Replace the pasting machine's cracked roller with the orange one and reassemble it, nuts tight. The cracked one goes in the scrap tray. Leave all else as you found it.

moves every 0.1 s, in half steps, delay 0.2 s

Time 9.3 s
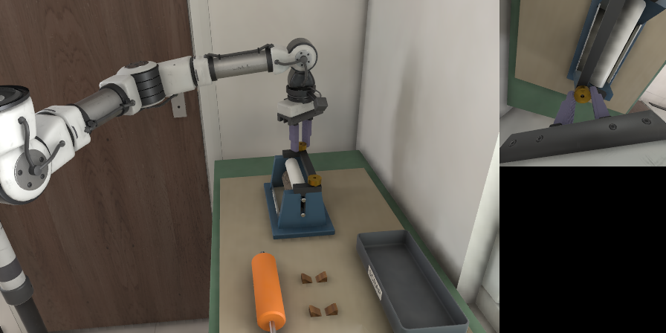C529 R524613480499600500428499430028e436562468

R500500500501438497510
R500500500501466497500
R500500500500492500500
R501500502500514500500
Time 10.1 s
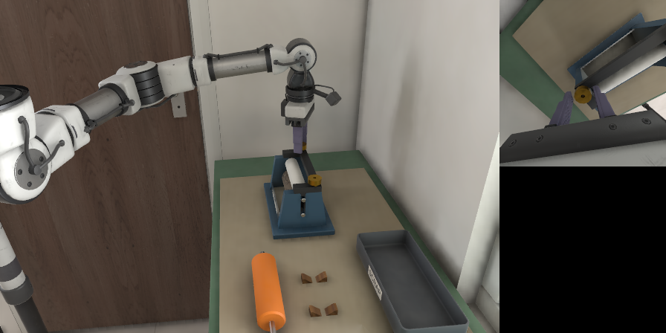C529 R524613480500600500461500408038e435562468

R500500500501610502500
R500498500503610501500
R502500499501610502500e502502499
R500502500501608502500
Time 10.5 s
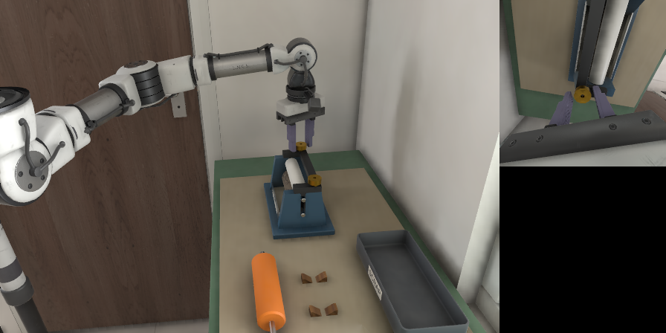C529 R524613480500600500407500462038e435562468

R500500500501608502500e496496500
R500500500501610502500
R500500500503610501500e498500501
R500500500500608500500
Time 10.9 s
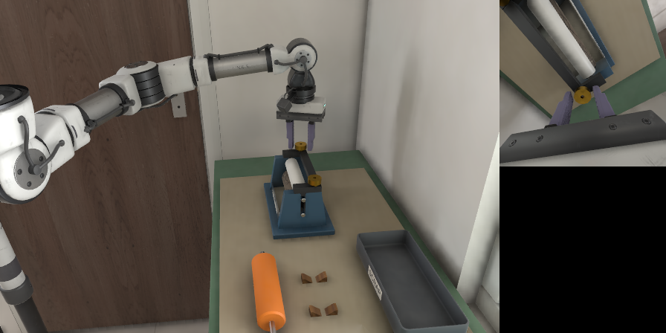C529 R524613480500600500409500542038e435562468

R500500500501608502500e496498500
R500500500501610502500
R500500500503610501500e500496500
R500500500503608501500
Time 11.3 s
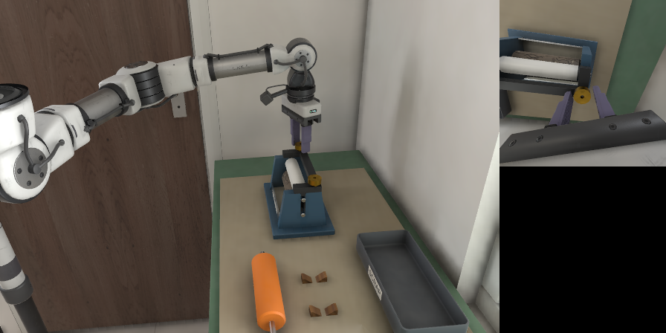C529 R524613480500600500468500595038e435563468

R500500500501608502500
R500500500501610502500e500500500
R500500500503610501500
R500500500503608501500e500494500
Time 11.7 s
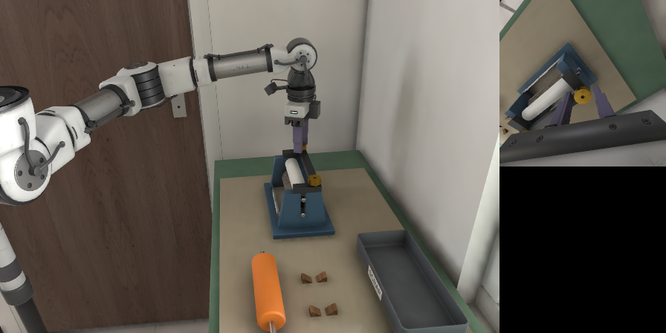C529 R524613480500600500547500588038e435563468

R500502500501608502500
R500500500501610502500
R500498500501610502500e496498500
R500498500501608502500
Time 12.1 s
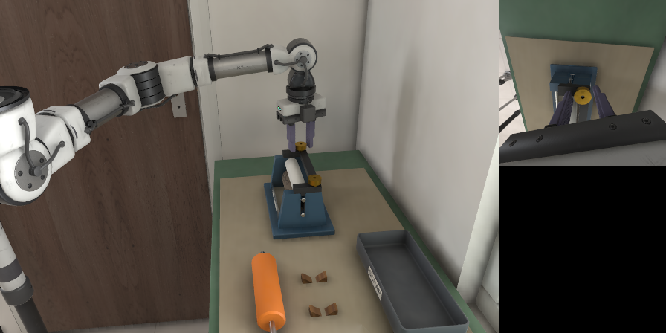C529 R524613480500600500597500526038e435563468

R500500500501604502500e496498500
R500502500500586500500
R501500502500562500480
R500500500500534500500
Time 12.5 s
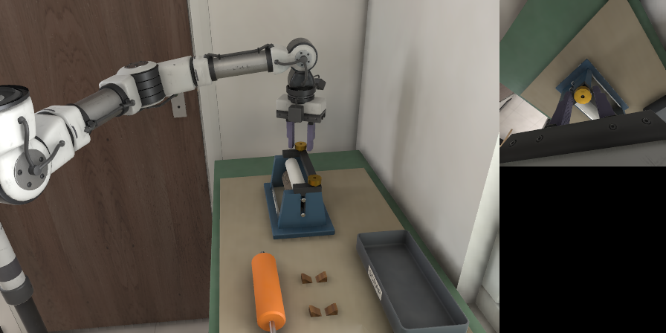C529 R524613480500600500587500450038e436562468

hold
R500500500500502500500
hold
hold
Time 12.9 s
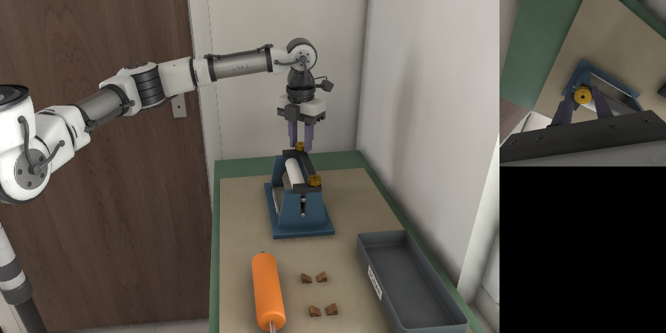C529 R524613480500600500574500433029e435563468

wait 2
R500500500500486500500
R500500500500466500500e496494500
R500500500500434500500
R500500500499406498500
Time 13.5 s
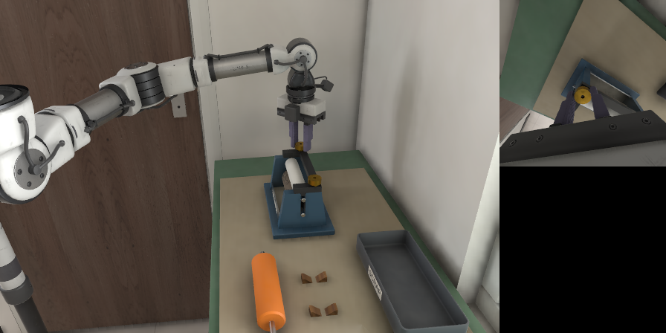C529 R524613480500600500576500436028e435563468

R500500500499394498500e498500501
R500500500499390498500
R500500500498390496500e496498502
R500500500498390496500
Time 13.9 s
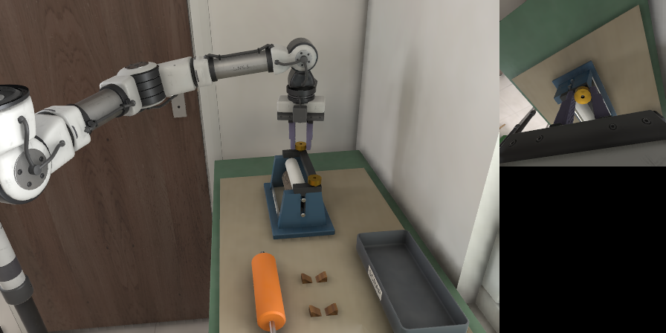C529 R524613480499600500600501492028e436563468

R500500500498392496500e496496502
R500500500498392496500
R501500502498390496500
R501500502499390498500e498502501
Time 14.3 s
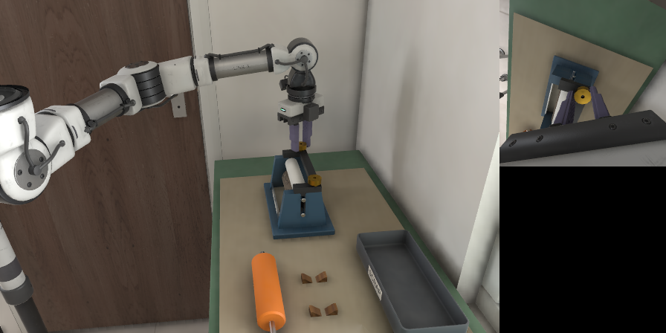C529 R524613480499600500574501567028e436562468

R500500500499390498500
R500500500499390498500e498494501
R501500502499390498500
R501500502499392498500
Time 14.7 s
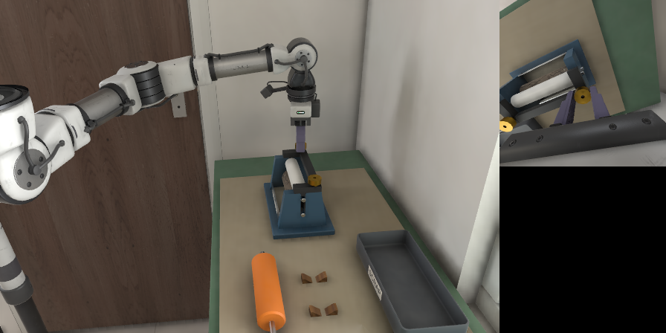C529 R524613480500600500501500600028e436563468

R501500502499392498500e494500500
R501500502498390496500
R501500502498390496500
R501500502498390496500e496500502
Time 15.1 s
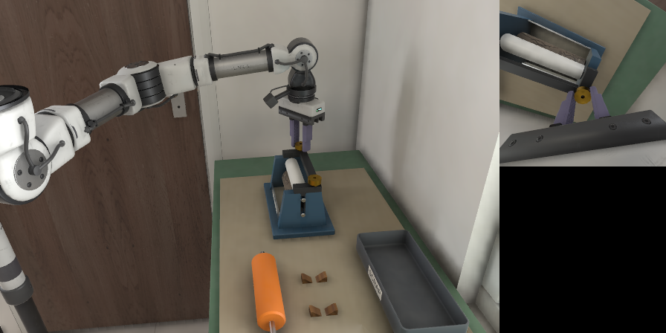C529 R524613480499600500428499570028e436562468

R501500502498390496500
R501500502498390496500e496498502
R501500502498390496500
R501500502500390496500
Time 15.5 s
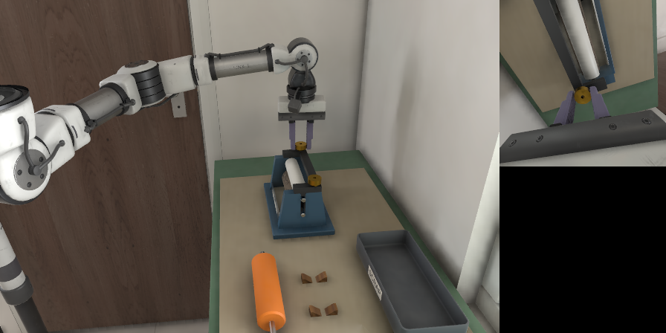C529 R524613480499600500400499495028e436562468

R501498502500390496500e494498502
R501498502500394496500
R501500502501414497500
R501500502501438497510e496500502
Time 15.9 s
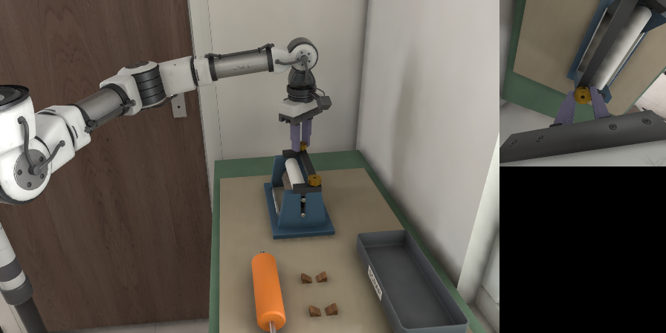C529 R524613480499600500436499423028e436562468

R501500502501468497500
hold
R500500500502514499500
R500500500500534500500
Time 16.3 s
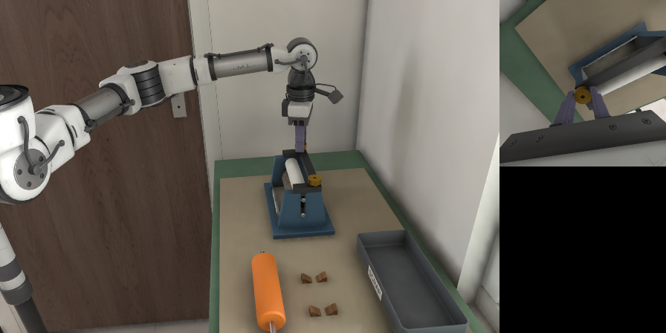C529 R524613480500600500478500402028e436562468

R500500500500566500500e500494500
R500500500503594501500
R499498498503606501500
R499500498501608502500e498504501
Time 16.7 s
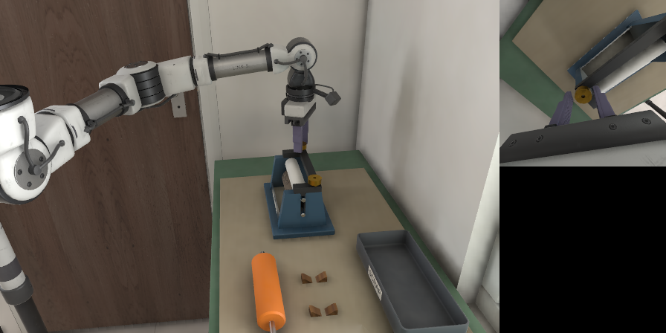C529 R524613480500600500454500411038e435562468

R500502500501610502500
R500500500501610502500e502494499
R500500500501610502500
R501498502503608501500
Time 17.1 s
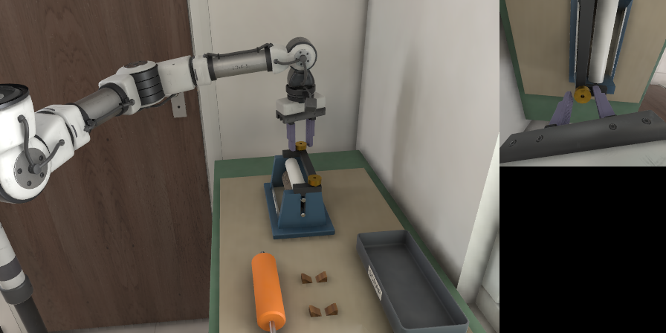C529 R524612480500600500404500472038e435563468

R500500500503608501500e498502501
R500500500501610502500
R500500500501610502500e502494499
R500502500501608502500
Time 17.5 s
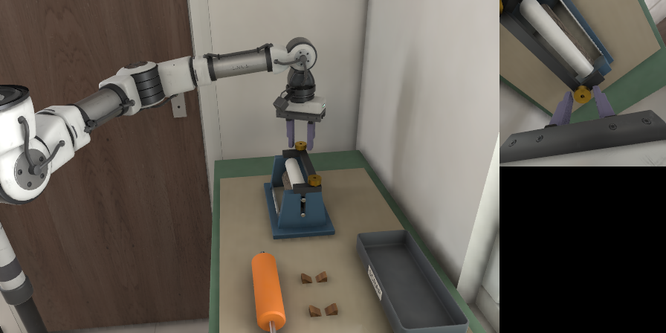C529 R524612480500600500414500551038e435563468

R500500500503608501500
R500500500501610502500e502498499
R500500500501610502500
R500498500503608501500
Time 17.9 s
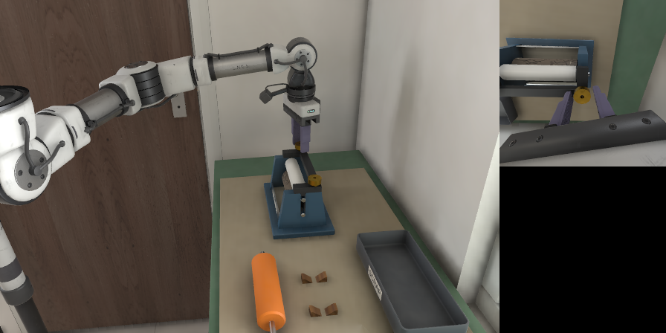C529 R524613480500600500478500598038e435563468

R500500500503608501500e498500501
R500500500501610502500
R500500500501610502500e502494499
R500502500500608500500
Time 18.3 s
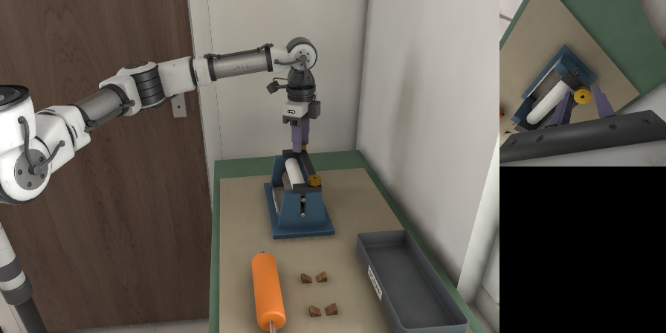C529 R524613480500600500556500583038e435563468

R500500500500608500500
R500500500503610501500e498500501
R500500500503610501500
R500500500501604502500e502496499
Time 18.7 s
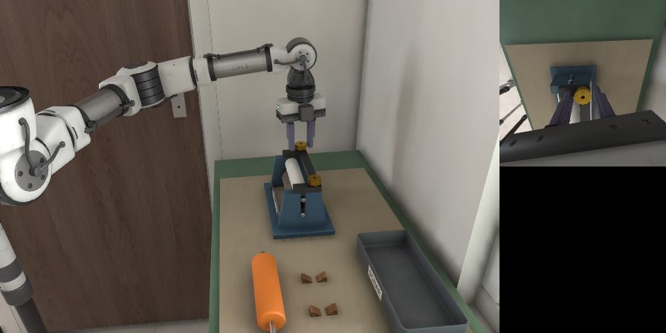C529 R524613480500600500599500516038e435563468

R500500500501586502500
R500498500502562499480
R500500500500534500500
hold
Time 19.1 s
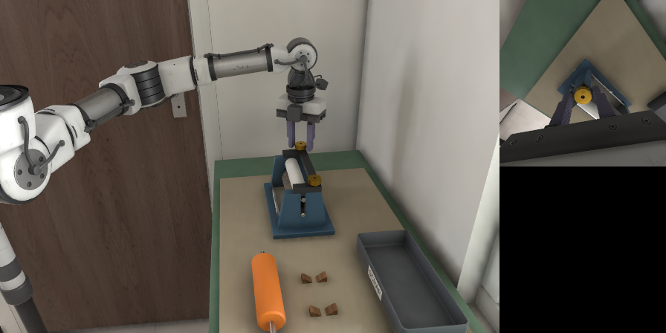C529 R524613480500600500583500445038e435562468

hold
hold
hold
hold
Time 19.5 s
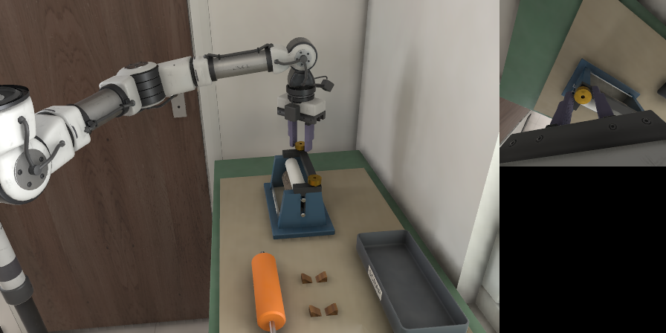C529 R524613480500600500574500433029e435563468

hold
R500500500500486500500
R500500500500466500500e496494500
R500500500499434498500
R500500500499406498500
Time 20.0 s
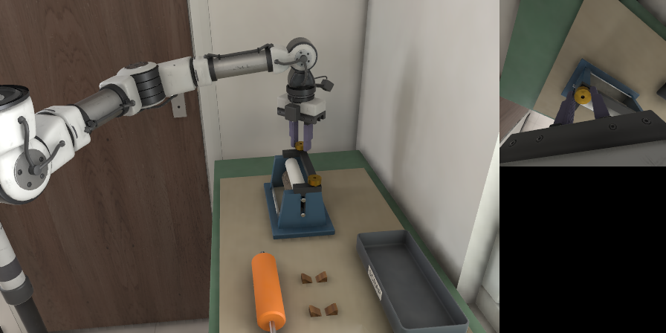C529 R524613480500600500577500436028e436563468

R500498500499394498500e500496500
R500498500498392496500
R500498500498392496500
R500498500498390496500e494502502
